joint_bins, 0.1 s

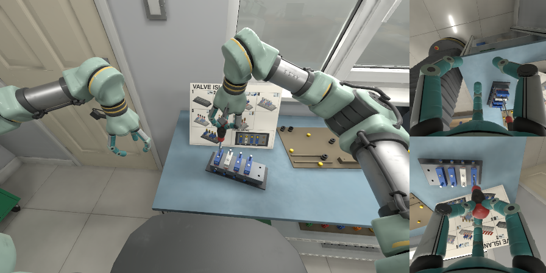R joints 88 17 -70 99 -145 130 166, 513 -23 1037, 17 8 -98, 68 71 18, 14, tips 0 -12 143, 14 9 144, -14 9 144. L joints 90 55 -82 116 -128 119 39, 439 275 980, 1 0 -100, 95 32 0, 63, tips 0 39 147, 34 -20 147, -34 -20 146. Torso joints 356. Base. Head 5 46. Camera 107 8 1392, 69 6 -72, 8 -100 0

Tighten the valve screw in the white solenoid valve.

128 129 128 128 131 126 120 0 128 128 128 128 128 128 128 128 128 128 128 128 128 128 128 128 113 128 128 128 128 128 128 128 128 128 128 128 128 128 128 128
